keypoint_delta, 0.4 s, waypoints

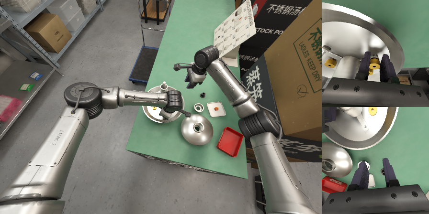R 152 527 392, -19 98 -3, -14 0 99, 33. L 25 626 262, -17 98 9, -48 0 -88, 24. Base. Camera 716, 0 90 43, 100 0 0

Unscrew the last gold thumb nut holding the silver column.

R500500500 L499501500492500487507500512 B500500500
